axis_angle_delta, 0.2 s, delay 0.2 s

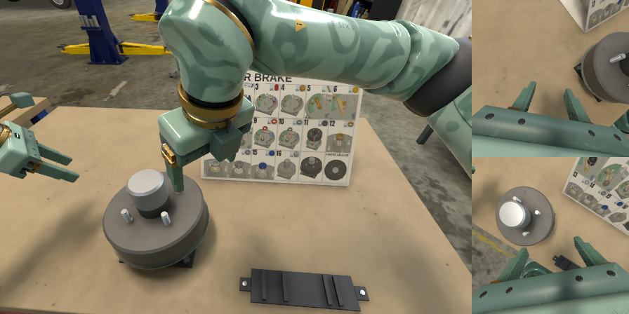R 436 -21 1051, 22 11 -97, 48 -88 1, 90. L 594 274 956, 25 -44 -86, -88 -47 -1, 56. Base. Head -12 42. Camera 182 -17 1298, 73 -15 -67, -21 -98 0

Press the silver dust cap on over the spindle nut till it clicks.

done
